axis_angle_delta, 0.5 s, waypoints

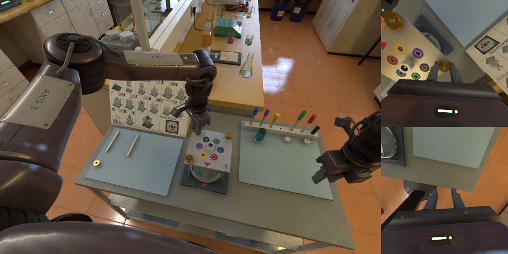R 431 -280 272, 0 0 -100, 36 -93 0, 34. L 554 128 194, -1 0 -100, 71 71 0, 27. Base. Camera 129 21 750, 60 19 -78, 29 -96 0

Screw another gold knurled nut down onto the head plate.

right position: 0.0 0.0 0.0
left position: 0.0 0.1 -0.1; rotation: 0.00 0.00 -1.00 63.8; gripper: 0.0
base: 0.0 0.0 0.0
